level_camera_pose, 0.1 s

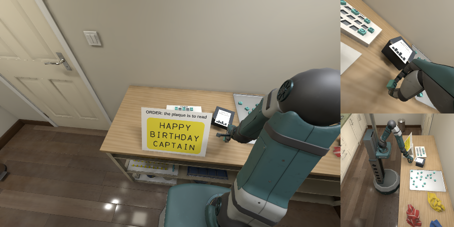R 330 706 395, 0 100 -5, 37 5 93, 10, tips 15 29 124, 15 63 125, 6 45 62. Base. Camera 747, 0 77 64, 100 0 0
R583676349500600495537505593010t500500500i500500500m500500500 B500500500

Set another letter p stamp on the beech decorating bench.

R583680349500600495537505593000t501509497i501491498m500500501
